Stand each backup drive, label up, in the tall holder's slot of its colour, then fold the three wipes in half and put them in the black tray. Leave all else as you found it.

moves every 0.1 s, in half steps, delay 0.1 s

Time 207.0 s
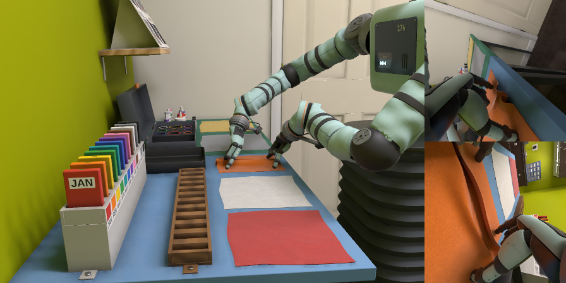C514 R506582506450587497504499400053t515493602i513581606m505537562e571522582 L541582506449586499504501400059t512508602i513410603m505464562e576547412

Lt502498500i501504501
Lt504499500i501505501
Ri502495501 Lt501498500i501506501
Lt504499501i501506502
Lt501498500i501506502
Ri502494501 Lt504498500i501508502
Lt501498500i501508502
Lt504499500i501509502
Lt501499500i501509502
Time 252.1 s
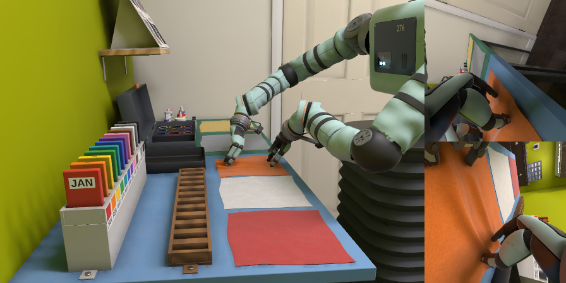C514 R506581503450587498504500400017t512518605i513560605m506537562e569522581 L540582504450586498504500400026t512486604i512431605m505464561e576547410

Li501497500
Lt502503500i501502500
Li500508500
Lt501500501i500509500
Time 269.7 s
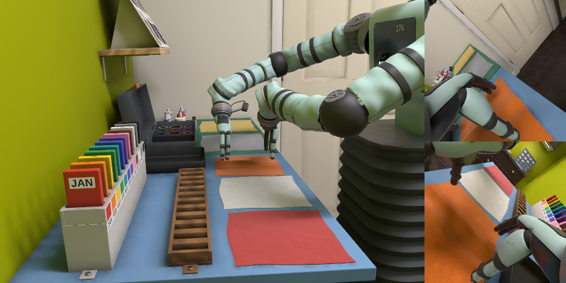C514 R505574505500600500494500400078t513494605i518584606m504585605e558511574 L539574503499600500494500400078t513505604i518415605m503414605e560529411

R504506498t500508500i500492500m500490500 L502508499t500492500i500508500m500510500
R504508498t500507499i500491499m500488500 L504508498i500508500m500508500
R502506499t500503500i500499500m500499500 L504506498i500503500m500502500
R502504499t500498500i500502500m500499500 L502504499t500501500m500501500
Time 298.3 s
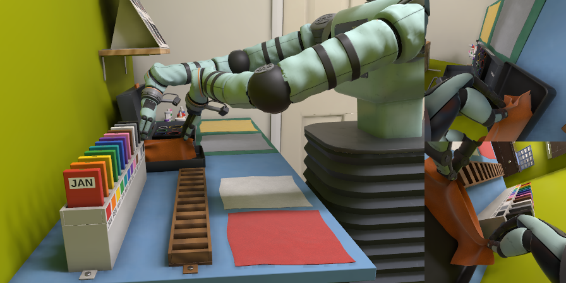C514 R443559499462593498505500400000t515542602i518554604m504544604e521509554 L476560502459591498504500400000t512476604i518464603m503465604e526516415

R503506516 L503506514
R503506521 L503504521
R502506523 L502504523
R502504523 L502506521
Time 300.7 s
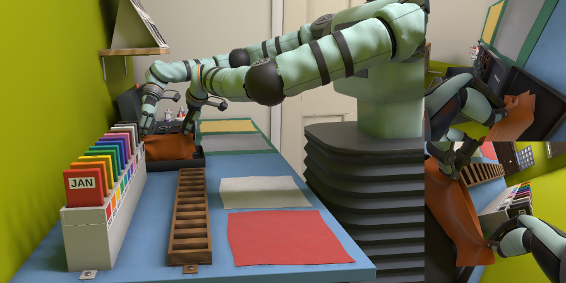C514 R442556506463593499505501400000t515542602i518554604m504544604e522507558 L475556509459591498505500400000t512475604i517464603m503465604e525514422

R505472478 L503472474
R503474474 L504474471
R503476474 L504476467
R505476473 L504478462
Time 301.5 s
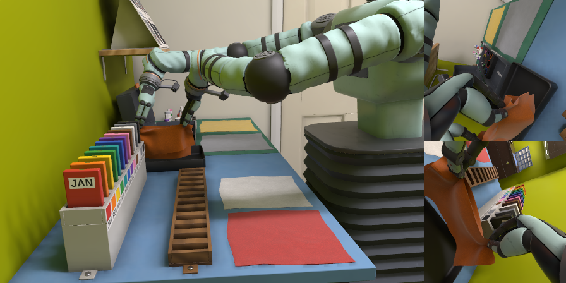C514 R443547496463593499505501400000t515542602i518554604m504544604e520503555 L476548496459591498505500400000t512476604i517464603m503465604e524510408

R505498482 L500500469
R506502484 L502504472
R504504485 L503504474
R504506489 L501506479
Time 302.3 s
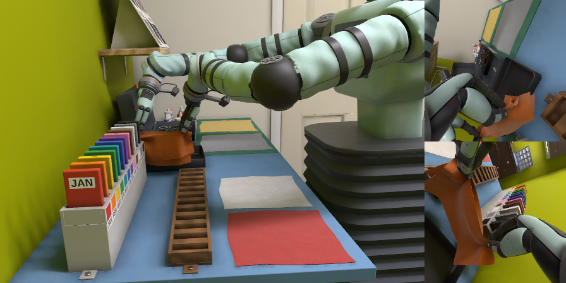C514 R443551491463593499505501400000t515542602i518554604m504544604e519504551 L476551487459591498505500400000t512476604i517464603m503465604e526512399

R502514499 L503514501
R502516499 L503518501
R504518498 L504518503
R504510500 L503510501
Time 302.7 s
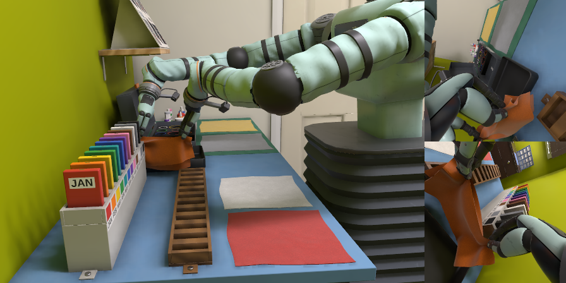C514 R443555491463593498505500400000t515542602i518554604m504544604e519506550 L476555487459591498504500400000t512476604i517464603m503465604e526514400

hold
hold
hold
hold
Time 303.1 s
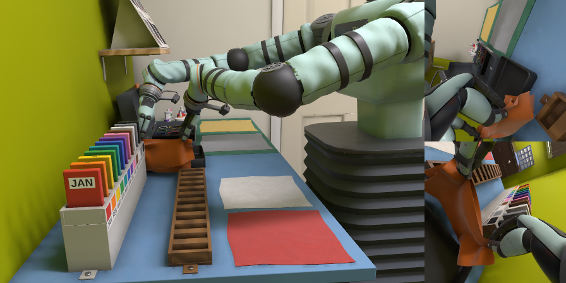C514 R443556491463593499505500400000t515542602i518554604m504544604e519507550 L476556487459591498504500400000t512476604i517464603m503465604e527515400

hold
hold
hold
hold
hold
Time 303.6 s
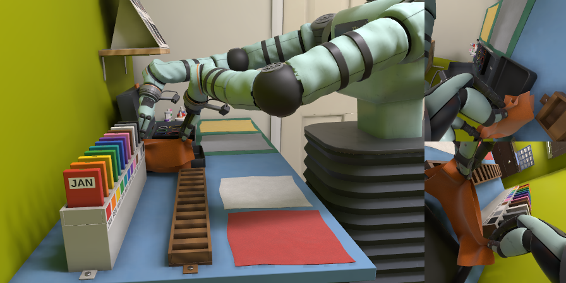C514 R443556491463593499505500400000t515542602i518554604m504544604e519507550 L476556487459591498505500400000t512476604i517464603m503465604e527515400

hold
hold
R502506499 L504506500
R503514501e500502491 L504514503
R503514501 L503516505
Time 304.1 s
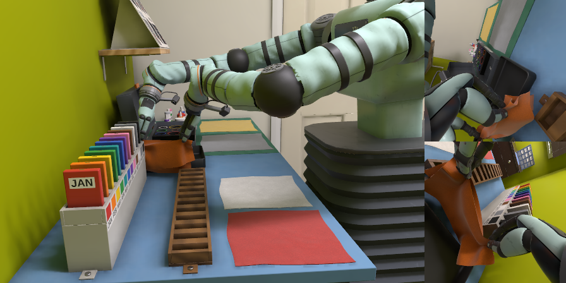C514 R443557491463593499505500400000t515542602i518554604m504544604e519508550 L476557488459591498505500400000t512476604i517464603m503465604e527516400

R504512503 L504514509
R504512505 L503512512
R504510507 L503508514
R502508513 L503508519
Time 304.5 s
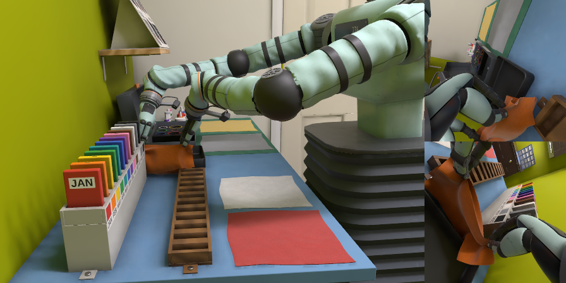C514 R443561492463593499505500400000t515542602i518554604m504544604e520509550 L476561490459591498504500400000t512476604i517464603m503465604e527518403

R502508517 L502508523
R503506519 L502506526
R503504521 L502506526
R503506521 L502506526
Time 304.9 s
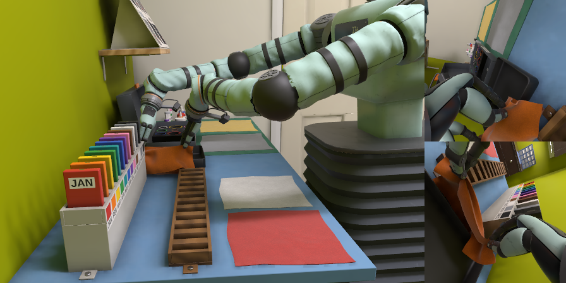C514 R443563496463593498505500400000t515542602i518554604m504544604e520510551 L476563495459591498504500400000t512476604i517464603m503465604e527519408

R502506521 L502504528
R502504523 L503504530
R502502523 L502504528
R502502523 L501504529
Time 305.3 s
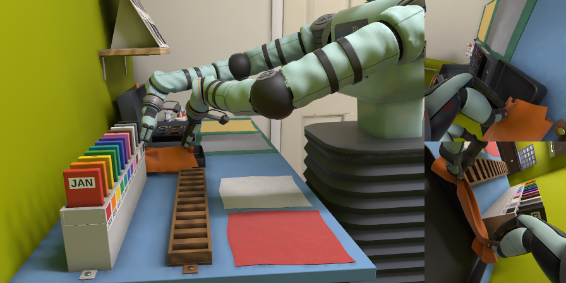C514 R443565501463593499505500400000t515542602i518554604m504544604e521511553 L476565502460591498505500400000t512476604i517464603m503465604e527519414

R502504523 L502502530
R501504524 L502502530
R501504524 L502504530
R502504526 L502506530
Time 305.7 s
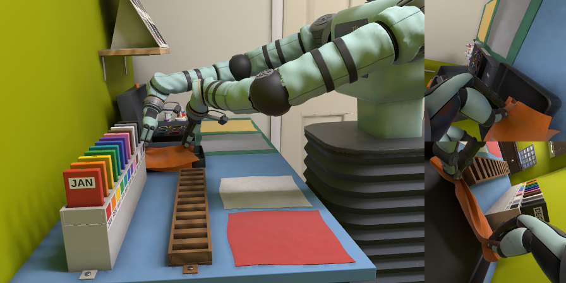C514 R442567507463593498505500400000t515542602i518554604m504544604e522512555 L475567509460591498504500400000t512476604i517464603m503465604e528519422

R503506525 L503506530
R502506523 L502504528t501492498
R502506521 L502504523
R503506519 L503506521
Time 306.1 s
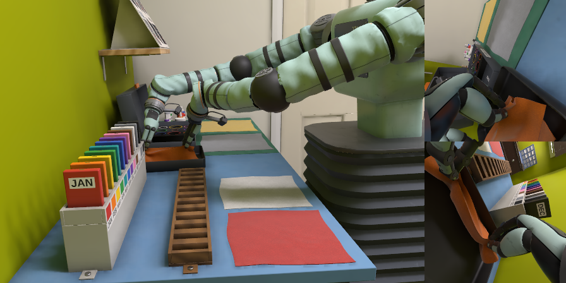C514 R442569513463593498505500400000t515542602i518554604m504544604e523513556 L475569516460591498504500400000t512476604i517464603m503465604e529519430

R503504516 L503506519e503490530
R503504514 L502506517e502486528
R503506514 L501504515e504488527
R503506512 L502504513e506490526
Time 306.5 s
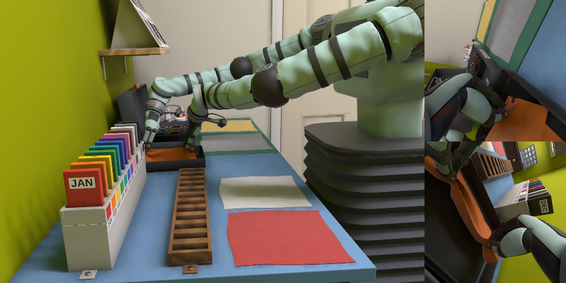C514 R442571517463593498505500400000t515542602i518554604m504544604e524514557 L475571520459591498504500400000t512476604i517464603m503465604e530517436

R503504510 L503504510e507492523
R503500505 L504502505e504496513
R504498500
hold
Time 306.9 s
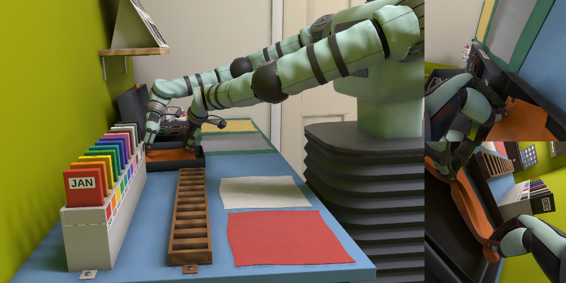C514 R442572519463593498505500400000t515542602i518554604m504544604e524515557 L475573523459591498505500400000t512476604i517464603m503465604e531515440

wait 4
L504494498
hold
hold
hold
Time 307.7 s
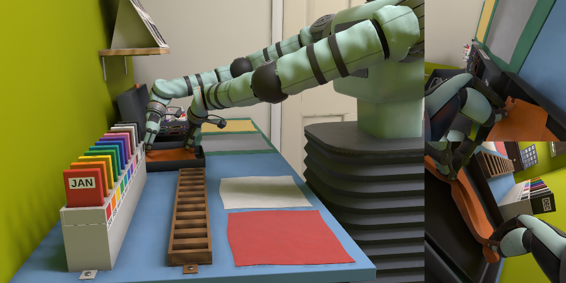C514 R442572519463593499505500400000t515542602i518554604m504544604e524515557 L475572523459591498504500400000t512476604i517464603m503465604e531515440

R503502501 L504504500
R504508503 L504510503
R504510505 L504510503e506496517
R503508505 L504508503e503492514
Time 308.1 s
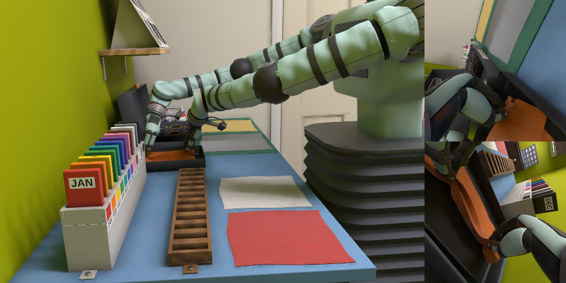C514 R442574520463593498505500400000t515542602i518554604m504544604e524516556 L475574523460591498504500400000t512476604i517464603m503465604e531516442

R504506503 L503504501e504496513
R504504500 L503504501e509498513
R503502501 L504504500e506498513
R503502501 L504502498e505498511
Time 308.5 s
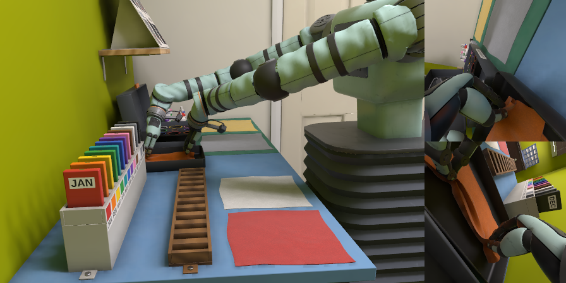C514 R442576521463593498505500400000t515542602i518554604m504544604e524516555 L475577524459591498504500400000t512476604i517464603m503465604e532514444

R504502498 L504502498e504498509
R504500500 Le504498509
R504498500
L505496497
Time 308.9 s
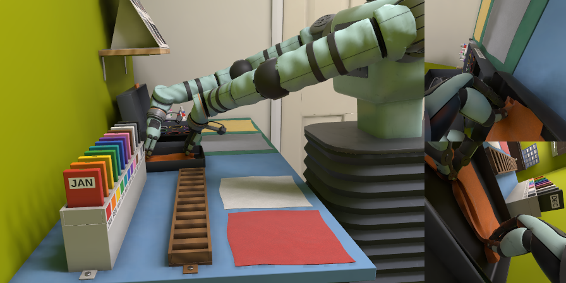C514 R442578521463593498505500400000t515542602i518554604m504544604e524517554 L475578525459591498504500400000t512475604i517464603m503465604e533514446

hold
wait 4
R505494497
hold
hold
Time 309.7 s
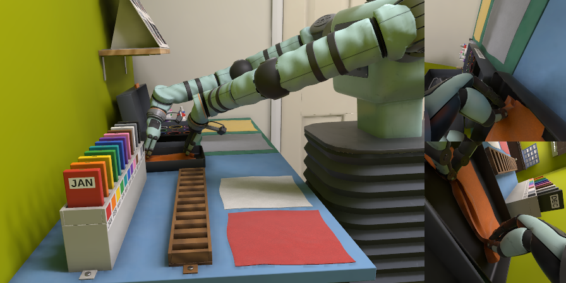C514 R442578521463593498505500400000t515542602i518554604m504544604e524517554 L475578525459591498504500400000t512475604i517464603m503465604e533514446

Rt500512494 Lt501493499i499504499
Rt499505497i500495499m499499499 Lt501495499i500499501m500496501
Rt498492501i500498500m499506500 Lt501498500i501489502m499488502
Rt497483502i500501501m499510500 Lt501500500i501483502m500485501
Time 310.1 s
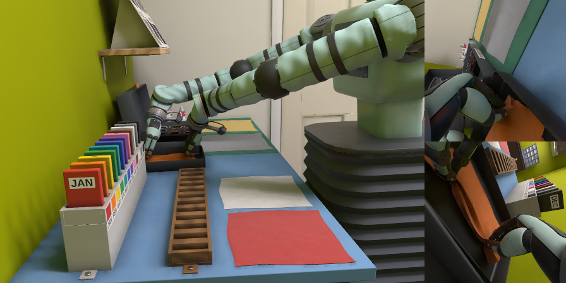C514 R442578521463593499505500400000t515542602i518554604m504544604e524517554 L475578525459591498504500400000t512475604i517463604m503463604e533514446

Rt497481503m500511501 Lt501502500i500482501m500485501
Ri500502501 Li500488500m501490500
Rt500494501m500503501 Li500495500
hold
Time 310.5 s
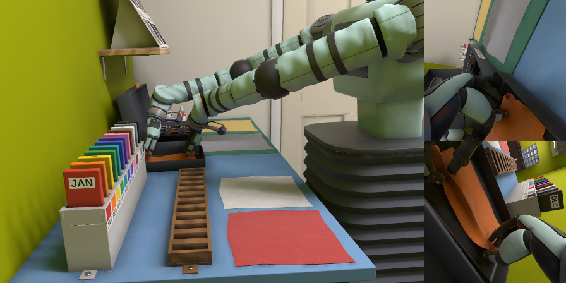C514 R442578521463593498505500400018t512524605i518555605m503555605e524517554 L475578525459591498504500400017t513476604i518445605m503447605e533514446

hold
hold
R504494503 L505490496503500501500m500499500
R504494505 L505482496506500499500e488490486
R504492505 L504482494508500498500e487486482
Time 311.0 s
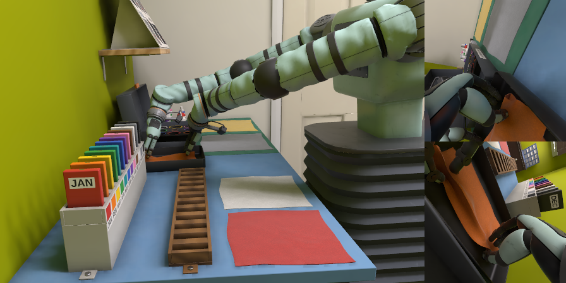C514 R442577522463593498505500400019t513524605i518555605m503555605e524517554 L475577525459591499504501400019t513476604i518445605m504445605e532514445

R504492507 L503484492509500500500t499504500i500496500m500496500
R503490505 L505486491511500499500t499509500i500491500m500491500
R504488505 L507486488514500497500i500492500m500492500
R505486506 L508486485519500497500
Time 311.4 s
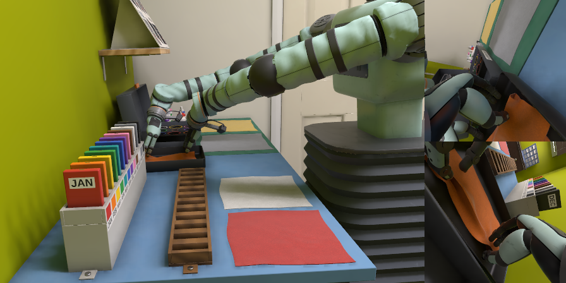C514 R442576523463593498505500400019t513524605i518555605m503555605e524516555 L475574524460592506505509401029t512481604i518440605m504439605e529512440

R505484506 L507488483521500498500
R504482505 L507490483521500497500
R504480503 L506492486519502497500
R503478501 L508494489515502499500
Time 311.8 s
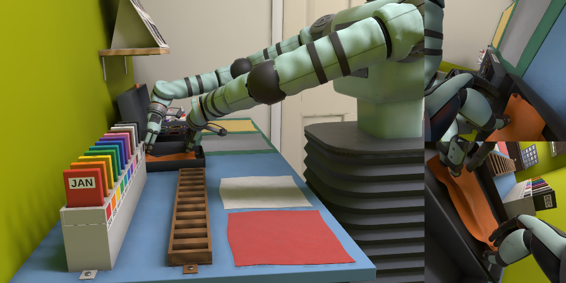C514 R442574525463593499505501400019t513524605i518555605m503555605e525516558 L475573521462590520505524403036t512485604i518437605m504436605e527514431

R504478500 L508496489513500498500
R504478498 L506500490513500498500
R504478498 L506504490513502498500
R504476498 L505506493511502499500
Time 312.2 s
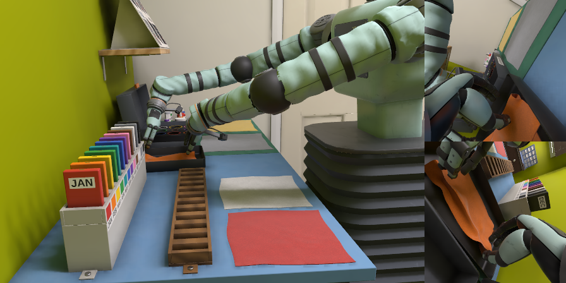C514 R442570525463593499505500400019t513524605i518555605m503555605e525514560 L476573520463588529505533406036t512485604i518436605m504436605e528519426

R504476498 L506506495509500500500
R504484498 L506502495
hold
L504496498
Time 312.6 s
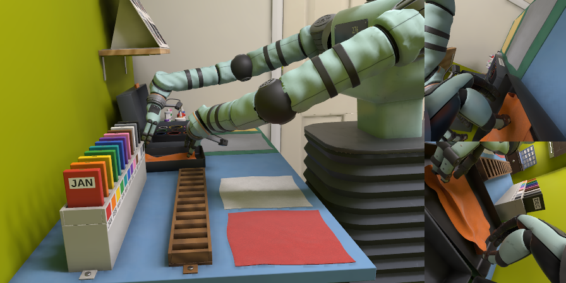C514 R442566525463593499505501400019t513524605i518555605m503555605e525512561 L476575519464587534504538408036t512485604i518436605m504436605e530524424

R504496498
hold
hold
L506502499
L506506499
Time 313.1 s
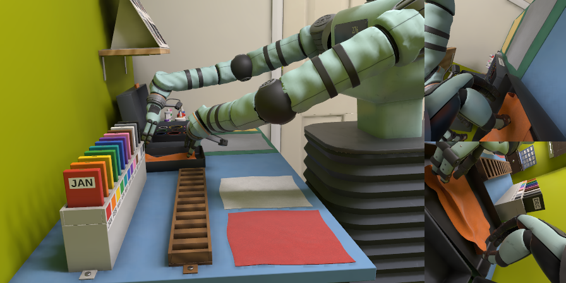C514 R442566525463593498505500400019t513524605i518555605m503555605e525512561 L476575519464587534505538408036t512485604i518436605m504436605e530524424

L504506500
L504504500
L504504500
L504502498
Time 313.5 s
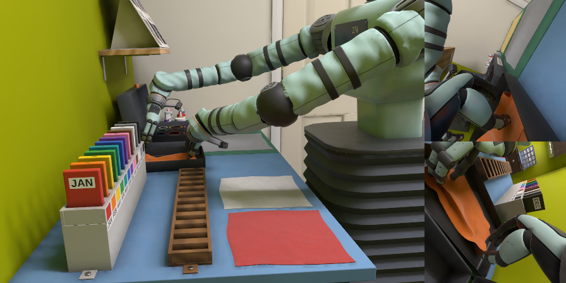C514 R442566525463593499505500400019t513524605i518555605m503555605e525513561 L476577520464587534505538408036t512485604i518436605m504436605e532526426

hold
L504498498
hold
hold
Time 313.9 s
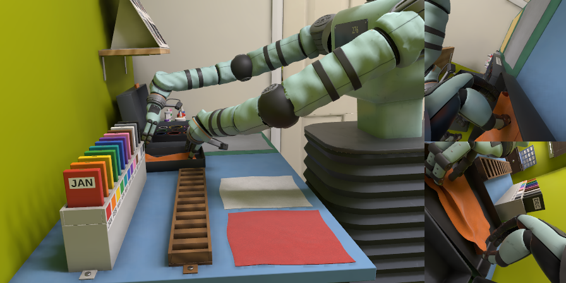C514 R442566525463593499505500400019t513524605i518555605m503555605e525512561 L476578520464587534504538408036t512485604i518436605m504436605e532527427

Lt501500501
L503498496
hold
L505498496
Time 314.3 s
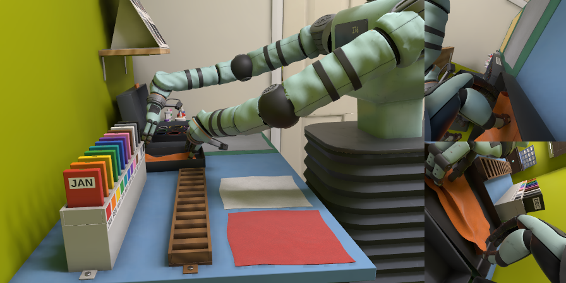C514 R442566525463593499505500400019t513524605i518555605m503555605e525513561 L476578520464587534504538407035t512484604i518436605m504436605e532527427

L504498494t502502500
L502498490
L501498488
L500496487t501504501
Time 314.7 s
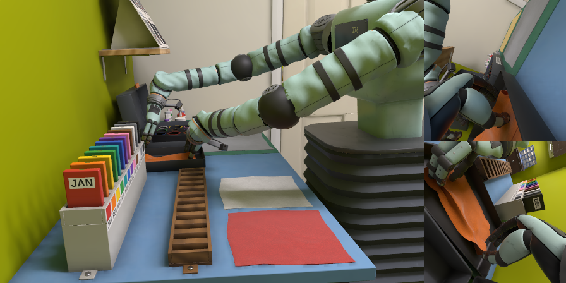C514 R442566525463593498505500400019t513524605i518555605m503555605e525513561 L476578519464587534504538407033t513482604i518436605m504436605e532527426

L500496487t501505501
L500498487t501505501
hold
L502498495t501505500
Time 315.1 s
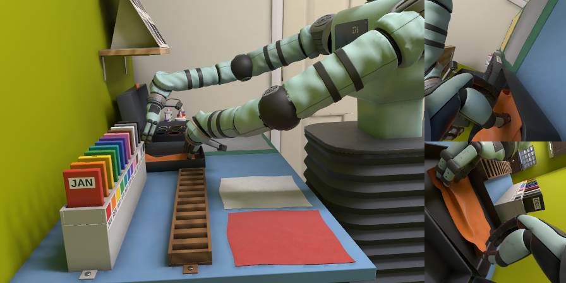C514 R442566525463593499505500400019t513524605i518555605m503555605e525513561 L475578516464587534505538408034t513483605i518436605m504436605e532527424

hold
hold
L505496496t500505500
L505492496
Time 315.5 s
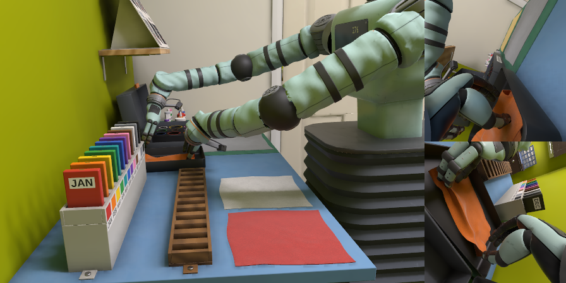C514 R442566525463593499505500400019t513524605i518555605m503555605e525513561 L475578516464587534505538407036t513485604i518436605m504436605e532527424

L504488498497500499500
L504486500495500498500
L502480504488502497500t500498500e481462511
Re496494497 L498480505479502497500t500497500e479448526
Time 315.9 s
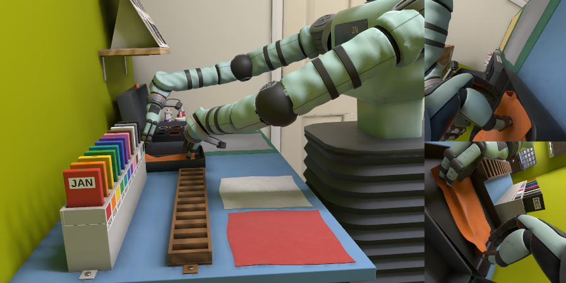C514 R442566525463593499505500400019t513524605i518555605m503555605e525513561 L475576516465588531505534406040t513489604i518436605m504436605e531525423

L496480506473500495500e484448541
L495482507470500493500t500498500e492454553
L495486504472500494500e500468554
L497490504478500495500
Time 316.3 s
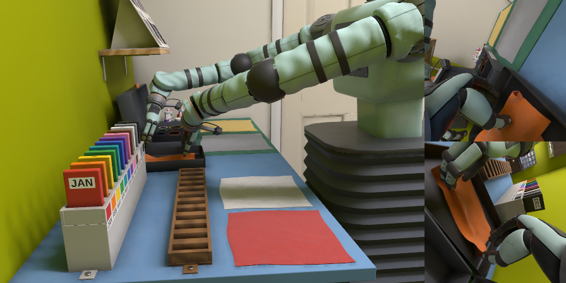C514 R442567525463593498505500400019t513524605i518555605m503555605e525511562 L473574518469594512505515401037t513486605i518436605m504436605e527514431

L498492501481500498500
L498494501483500497500
L501496502488500497500
L503496501490500498500
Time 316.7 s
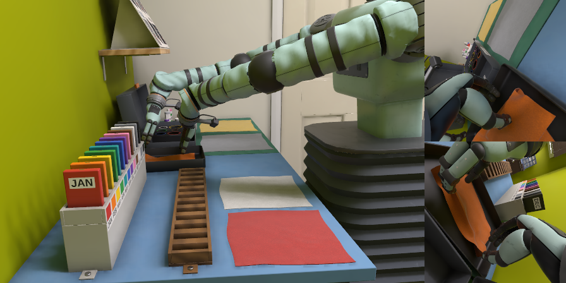C514 R442566525463593499505500400019t513524605i518555605m503555605e525512562 L472573518471596500505502400037t513486605i518436605m504436605e529510441

hold
L503496496497500499500
hold
hold
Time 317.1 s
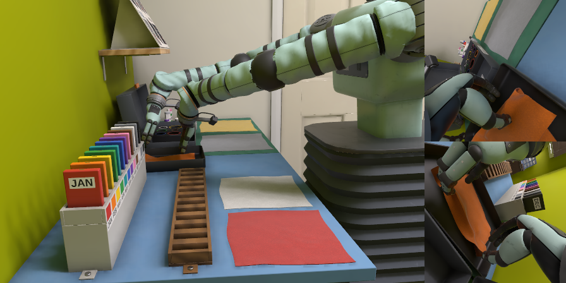C514 R442566525463593499505500400019t513524605i518555605m503555605e525512562 L472573518473596495505497400037t513486605i518436605m504436605e530509445

hold
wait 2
L506494495
hold
hold
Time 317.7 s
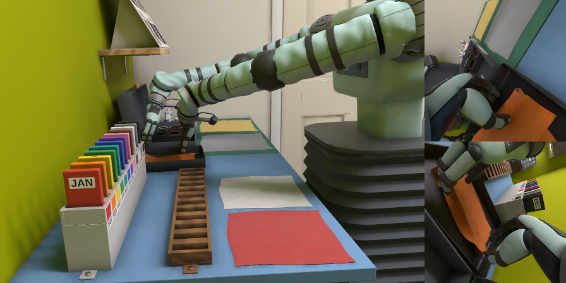C514 R442566525463593498505500400019t513524605i518555605m503555605e525512562 L472573518473596495505497400037t513486605i518436605m504436605e530509445

hold
R503496488 L514494493514500497500
R502496477499500503500 L528492489528500493500e476512427
R501496470 L530492483530500492500
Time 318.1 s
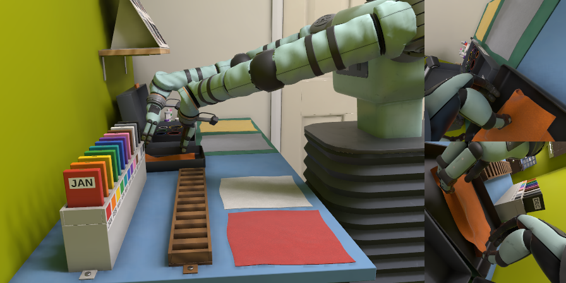C514 R442566524463593498505500400019t513524605i518555605m503555605e525512561 L473573518473596499505501400037t513486605i518436605m504436605e529510441

R502498472501500502500 L526494485528502493500
R503498479 L522496489523502493500
R502498481499500503500 L519498493518502496500e503522470
R502498481500500504500 L515500495514500497500
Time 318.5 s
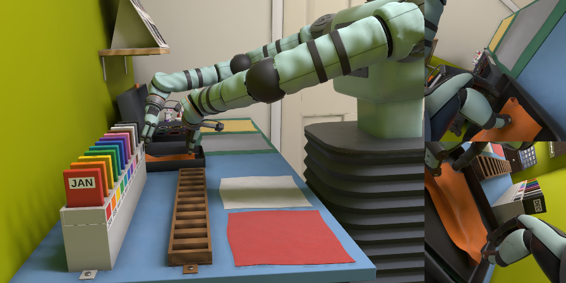C514 R441567519461592499505501400019t513524605i518555605m503555605e524512559 L478572516479596519505520402037t513486605i518436605m504436605e526514428

R502500481 L513504494512500497500
R502502481499500503500 L510508493508502498500
R502504481500500504500 L511510495506500499500
R501506484500500504500 L510510497506500499500
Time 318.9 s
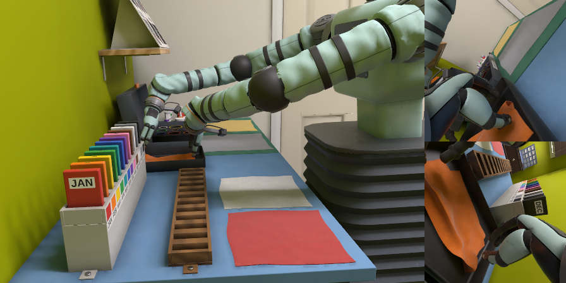C514 R441568515459591498505500400019t513524605i518555605m503555605e524513558 L480574516481594527505529404037t513486605i518436605m504436605e527518424

R501508484500500504500 L506510499
R501508488 L504508498
R503510492 L503506496
R502510495 L504504498
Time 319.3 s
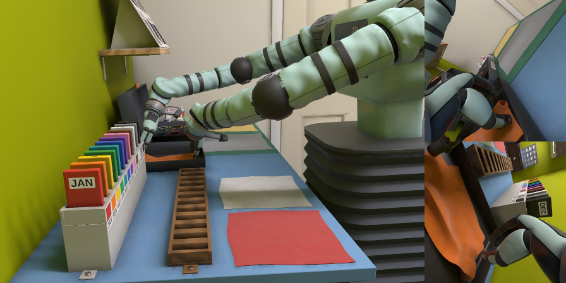C514 R440570512457590498505500400019t513524605i518555605m503555605e524515556 L481577516481594530505531405037t513486605i518436605m504436605e529522424

R503508496 L504502498
R504508498 L504502498
R504508500 L504502498
R504504500
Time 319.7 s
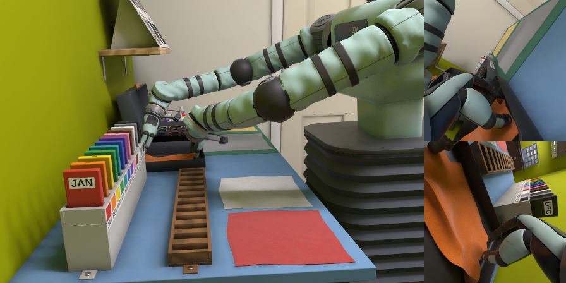C514 R440573512457590498505500400019t513524605i518555605m503555605e524516554 L481578516481594530505531405036t513485604i518436605m504436605e530523424

hold
hold
hold
hold
R504500507 L503498496
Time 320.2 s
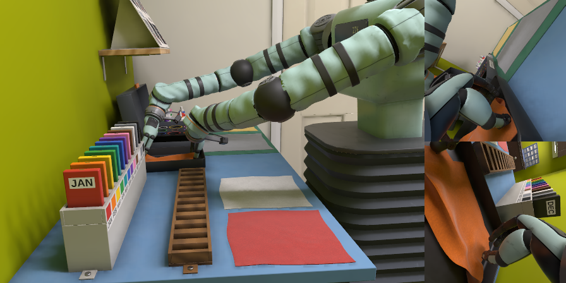C514 R440574512457590498505500400019t513524605i518555605m503555605e524517554 L481578516481594529505531405036t513485604i518436605m504436605e530523425

R503504514 L504496494
R502504517
R503504514 L504496494
R503504512 L503496492
